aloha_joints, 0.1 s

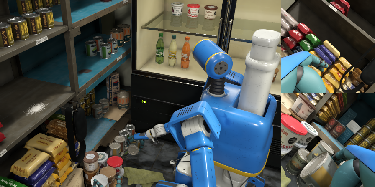R joints 13 28 -44 83 -9 -22 47, 561 -101 161, 32 14 -94, 87 34 35, 67, tips 16 8 125, 21 91 128, 4 90 126. L joints -37 45 -2 106 40 28 88, 408 402 381, 77 -64 0, -64 -77 -8, 96, tips 15 12 123, 21 -106 124, 4 -106 125. Torso joints 119. Camera -231 1204 1439, 43 -76 -49, -86 -50 1
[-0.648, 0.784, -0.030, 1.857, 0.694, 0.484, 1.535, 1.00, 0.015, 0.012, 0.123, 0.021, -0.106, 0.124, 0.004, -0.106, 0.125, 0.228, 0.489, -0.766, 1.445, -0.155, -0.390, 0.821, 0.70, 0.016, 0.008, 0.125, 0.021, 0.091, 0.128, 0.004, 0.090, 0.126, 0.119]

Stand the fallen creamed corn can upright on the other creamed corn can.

[-0.649, 0.785, -0.029, 1.858, 0.694, 0.483, 1.535, 1.00, 0.015, 0.012, 0.123, 0.021, -0.106, 0.124, 0.004, -0.106, 0.125, 0.224, 0.517, -0.732, 1.523, -0.035, -0.386, 0.875, 0.55, 0.017, 0.043, 0.118, 0.021, 0.076, 0.129, 0.005, 0.072, 0.123, 0.119]
